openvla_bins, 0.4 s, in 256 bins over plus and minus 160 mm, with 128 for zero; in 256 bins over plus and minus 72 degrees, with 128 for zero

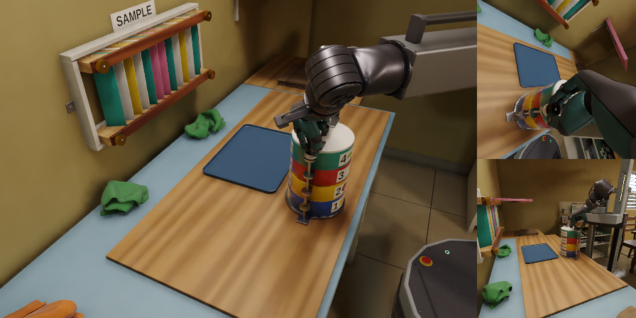R 145 -26 745, 25 75 61, -26 -56 79, 18, tips 14 30 121, 23 62 122, 7 64 123, -8 28 67, -16 31 57. Base. Camera 640, -2 -81 -58

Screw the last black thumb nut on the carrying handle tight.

128 129 128 128 128 128 10 126 119 131 128 133 130 128 135 131 128 128 129 128 128 128 128 128 128
